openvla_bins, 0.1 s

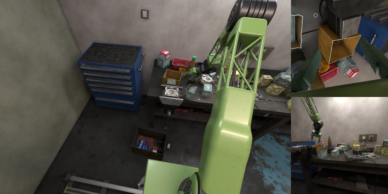R 369 -177 1148, -48 23 85, -87 -21 -44, 86. Base. Camera 995, 0 -65 -76

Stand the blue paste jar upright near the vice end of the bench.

133 125 133 138 128 106 211 128 128 128
